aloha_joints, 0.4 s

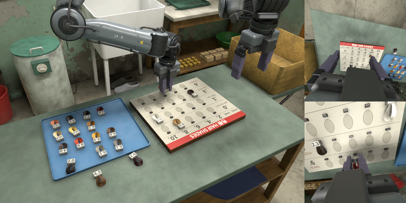R joints 4 29 -77 104 -37 -74 111, 102 -53 865, 0 0 -100, 7 -100 0, 23. L joints 4 0 -30 111 5 -115 26, 388 63 1082, 0 0 -100, 0 -100 0, 94. Torso joints 658. Base. Camera 821 -481 1461, -70 35 -62, 45 89 1
[0.077, -0.002, -0.523, 1.945, 0.083, -2.014, 0.446, 1.00, 0.066, 0.498, -1.352, 1.816, -0.653, -1.290, 1.941, 0.25, 0.658, 0.000, 0.000, 0.000]

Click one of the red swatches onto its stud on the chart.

[0.076, -0.003, -0.522, 1.944, 0.083, -2.013, 0.445, 1.00, 0.104, 0.492, -1.402, 1.785, -0.633, -1.258, 1.961, 0.00, 0.658, 0.000, 0.000, 0.000]
